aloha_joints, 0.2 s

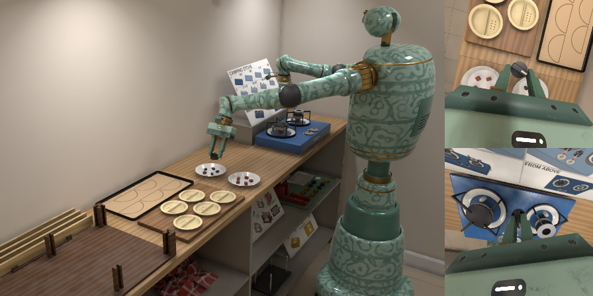R joints 73 0 -57 57 101 -130 62, 556 -29 1041, 0 0 -100, 52 -86 0, 10. L joints 80 69 -93 71 91 -96 136, 444 640 994, -6 47 -88, 99 14 1, 34. Torso joints 414. Base. Camera -691 1955 1706, 60 -71 -37, -77 -64 0
[1.401, 1.203, -1.626, 1.235, 1.591, -1.667, 2.368, 0.31, 1.280, 0.007, -1.002, 0.998, 1.768, -2.265, 1.084, 0.09, 0.414, 0.000, 0.000, 0.000]

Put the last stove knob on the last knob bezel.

[1.401, 1.203, -1.626, 1.234, 1.591, -1.668, 2.368, 0.21, 1.280, 0.006, -1.002, 0.997, 1.768, -2.265, 1.083, 0.00, 0.414, 0.000, 0.000, 0.000]
